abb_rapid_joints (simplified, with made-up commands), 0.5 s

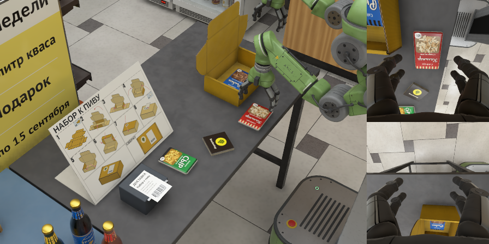R joints 9 9 64 36 132 132 -58, 595 -275 130, 8 0 -100, -100 -2 -8, 101, tips 18 -59 147, 18 59 147, -18 58 147, -18 -58 147. L joints -6 -49 85 75 59 -146 69, 380 164 98, 0 0 -100, -100 -7 0, 106, tips 18 61 147, 18 -61 147, -18 -61 147, -18 61 147. Torso joints 707. Base. Camera -211 1406 1298, 43 -57 -70, -80 -61 0
T_ROB_R: MoveAbsJ [8.9,9.5,64.1,35.9,132.3,132.3,-58.1], v10, fine, tool0;
T_ROB_R: g_MoveTo 101.4;
T_ROB_R: Set_thumb [18.4,-58.5,146.8];
T_ROB_R: Set_index [18.4,58.9,146.7];
T_ROB_R: Set_middle [-18.4,58.2,146.5];
T_ROB_R: Set_ring [-18.4,-58.2,146.6];
T_ROB_L: MoveAbsJ [-6.2,-48.5,85.4,75.3,59.1,-146.3,69.4], v10, fine, tool0;
T_ROB_L: g_MoveTo 105.7;
T_ROB_L: Set_thumb [18.0,61.0,146.8];
T_ROB_L: Set_index [18.4,-60.8,146.8];
T_ROB_L: Set_middle [-18.4,-60.7,146.8];
T_ROB_L: Set_ring [-18.4,61.1,147.0];
Set_torso [707.0];
Set_base [0.0,0.0,0.0];

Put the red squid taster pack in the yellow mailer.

T_ROB_R: MoveAbsJ [8.9,9.3,64.2,36.0,132.3,132.2,-58.1], v10, fine, tool0;
T_ROB_R: g_MoveTo 101.2;
T_ROB_R: Set_thumb [18.4,-58.6,146.8];
T_ROB_R: Set_index [18.4,58.9,146.8];
T_ROB_R: Set_middle [-18.4,59.0,146.5];
T_ROB_R: Set_ring [-18.4,-58.8,146.7];
T_ROB_L: MoveAbsJ [-7.1,-41.7,68.7,77.1,47.7,-130.9,59.0], v200, fine, tool0;
T_ROB_L: g_MoveTo 91.6;
T_ROB_L: Set_thumb [18.0,54.0,146.8];
T_ROB_L: Set_index [18.4,-53.1,146.8];
T_ROB_L: Set_middle [-18.4,-53.5,146.8];
T_ROB_L: Set_ring [-18.4,53.9,147.0];
